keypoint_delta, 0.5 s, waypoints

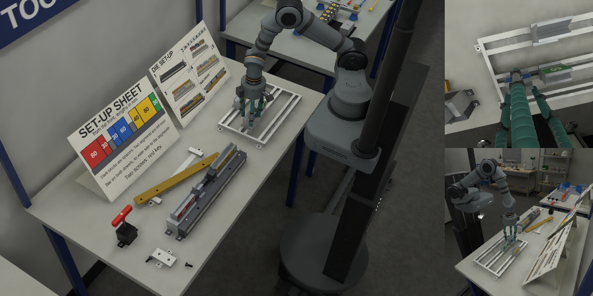R 126 1380 1464, 0 100 0, 3 0 100, 62. Base. Camera 2295, 0 73 68, 100 0 0

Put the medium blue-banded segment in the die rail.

R501499500500500528498500472 B500500500
